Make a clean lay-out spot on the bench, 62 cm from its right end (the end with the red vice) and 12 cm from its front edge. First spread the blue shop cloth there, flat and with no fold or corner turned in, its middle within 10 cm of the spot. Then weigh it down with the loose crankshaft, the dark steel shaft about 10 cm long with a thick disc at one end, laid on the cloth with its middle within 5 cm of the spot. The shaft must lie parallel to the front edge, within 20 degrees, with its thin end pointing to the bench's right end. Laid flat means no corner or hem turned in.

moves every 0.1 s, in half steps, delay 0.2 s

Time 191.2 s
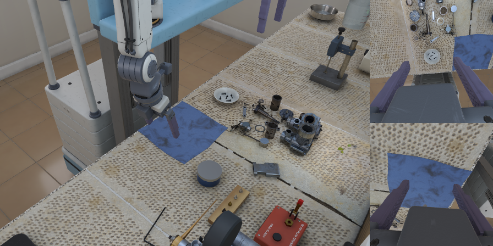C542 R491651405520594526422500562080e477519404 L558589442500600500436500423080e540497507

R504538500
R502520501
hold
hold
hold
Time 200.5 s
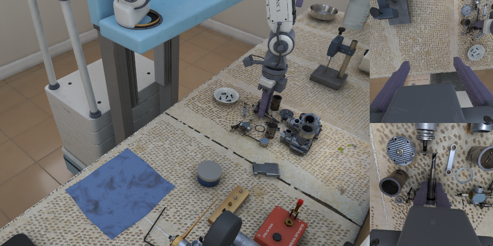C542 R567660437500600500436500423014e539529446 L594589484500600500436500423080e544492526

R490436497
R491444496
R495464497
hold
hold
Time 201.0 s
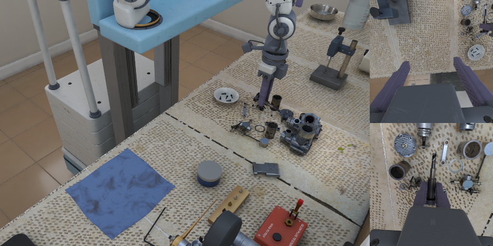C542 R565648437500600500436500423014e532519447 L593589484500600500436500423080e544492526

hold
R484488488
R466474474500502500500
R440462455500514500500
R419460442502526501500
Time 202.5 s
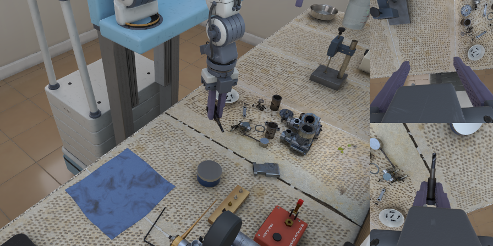C542 R521640405500600501403500476014e504508427 L594589484500600500436500423080e544492526

R411502436499546502500
R411502436499544502500
R410502435499546502500
R410502435500546500500
R409502432499546502500
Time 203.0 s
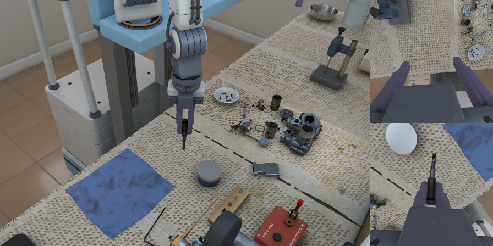C542 R501640391500600501401500512014e490509417 L593589484500600500436500423080e544492526

R407502431499546502500
R403508430499546502500
R403518430500544500500
R410544435500544500500
R423568444499542502500
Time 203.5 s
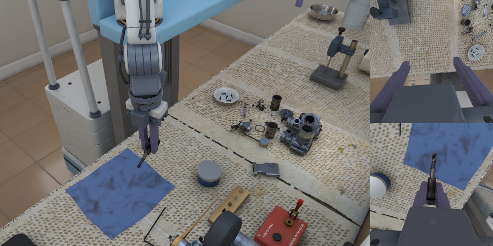C542 R479642375501600501411500546014e476513409 L593589484500600500436500423080e544492526

R447582463497530501500
R469580478497518501500
R487564491
R496544496
R500522500
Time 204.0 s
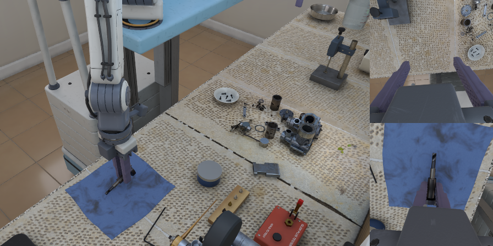C542 R468658367500600500423500564014e469527397 L593589484500600500436500423080e544492526

R500508500
hold
hold
R500500500500500500516
hold
hold
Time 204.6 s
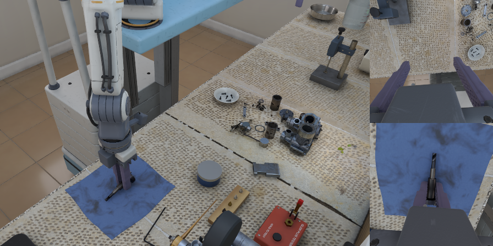C542 R468661367500600500423500564014e469530396 L593589484500600500436500423080e544492526

hold
R502496501
R502480501
R500460500500500500515
R497434501
R494414504500500500526
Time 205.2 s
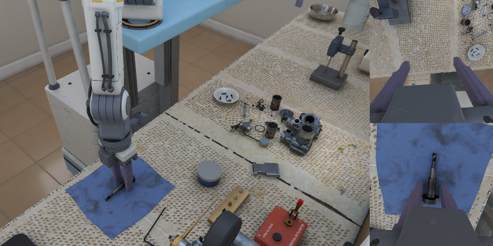C542 R468659367500600500423500564030e469527397 L593589484500600500436500423080e544492526

R488400512
R480394517502500501516
R476400522
R473410522
R476430522
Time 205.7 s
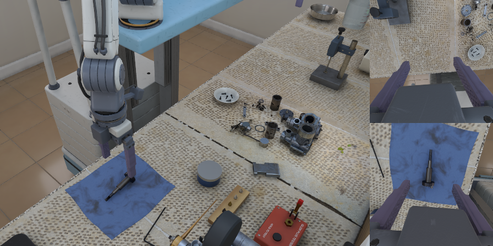C542 R465639369500600500423500564080e468512411 L593589484500600500436500423080e544492526

R481450515
R489472508
hold
hold
hold
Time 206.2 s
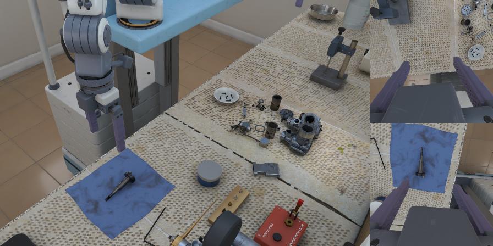C542 R461626373500600500423500564080e466505419 L593589484500600500436500423080e544492526

hold
hold
hold
hold
hold
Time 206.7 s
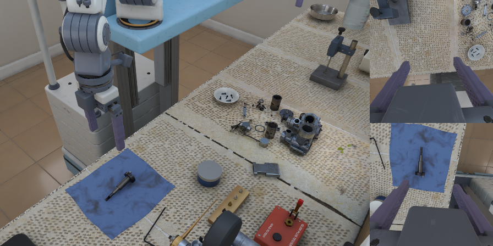C542 R461626373500600500423500564080e467505419 L593589484500600500436500423080e544492526

hold
hold
hold
hold
hold
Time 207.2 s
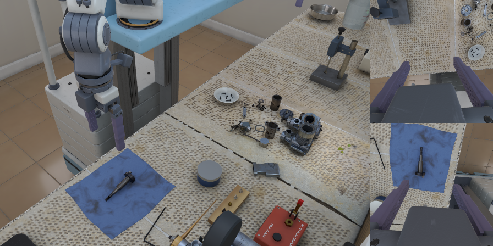C542 R461626373500600500423500564080e466505419 L593589484500600500436500423080e544492526

done
